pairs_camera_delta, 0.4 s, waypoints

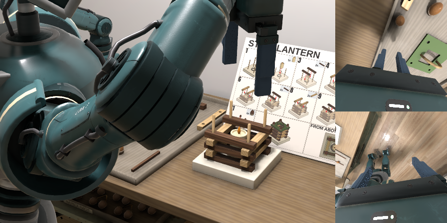R 109 -58 782, 1 90 44, 26 42 -87, 110. L -208 -74 1789, 0 90 43, 91 18 -38, 29. Base. Camera 799, -1 -90 -44

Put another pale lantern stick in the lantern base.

R: position x=+0 y=+0 z=+0 | L: position x=-27 y=-2 z=+20 rotation rx=+0.2 ry=-5.6 rz=-2.9 | base forward=+0 left=+0 turn_left=+0.0
